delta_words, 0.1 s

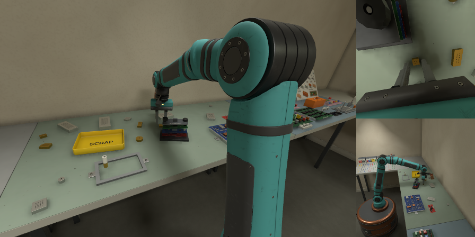R -61 400 773, 0 100 0, -99 0 -14, 31. Base. Camera 436, 4 44 90, 100 -8 0

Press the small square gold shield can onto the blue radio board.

R left 1 down 7 away 1 B500500500
